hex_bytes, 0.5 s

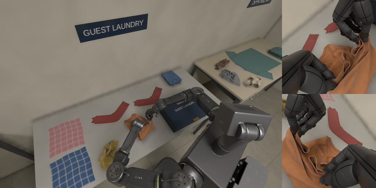R 119 953 521, 14 96 -25, -90 23 38, 1, tips 14 31 105, 18 44 106, 7 46 105, -11 39 102, -23 40 92. L 39 953 445, 24 96 -15, 35 -23 -91, 0, tips 12 -33 104, 18 -40 105, 3 -40 104, -11 -38 103, -23 -40 92. Base. Camera 1116, 4 77 64, 100 -5 0

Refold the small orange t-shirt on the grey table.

6C2B0B82F83D7FD81DFFF8008008008008008008008008008008008008008008006BD4FB82B7C57F17F8FFF800800800800800800800800800800800800800800800800800800
